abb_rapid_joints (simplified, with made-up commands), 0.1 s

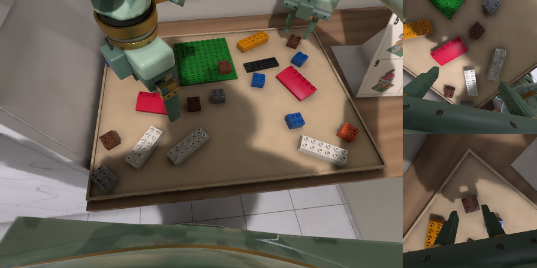R joints 96 24 -77 60 102 -108 -83, 695 -231 62, 19 -11 -98, -48 -88 1, 43. L joints 131 32 -107 125 134 -89 66, 403 102 134, 0 -1 -100, -74 -67 0, 110. Torso joints 209. Base. Head 4 64. Camera 187 4 420, 43 3 -90, 6 -100 0
T_ROB_R: MoveAbsJ [95.9,24.5,-77.2,59.9,101.8,-107.9,-83.0], v10, fine, tool0;
T_ROB_R: g_MoveTo 43.3;
T_ROB_L: MoveAbsJ [131.4,32.0,-107.4,124.9,134.1,-89.4,65.9], v10, fine, tool0;
T_ROB_L: g_MoveTo 110.0;
Set_torso [209.4];
Set_base [0.0,0.0,0.0];
Set_head [3.6,64.2];

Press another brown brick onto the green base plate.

T_ROB_R: MoveAbsJ [95.2,25.5,-76.2,59.2,99.5,-105.2,-89.5], v150, fine, tool0;
T_ROB_L: MoveAbsJ [131.5,32.0,-107.4,124.9,134.2,-89.4,65.9], v10, fine, tool0;
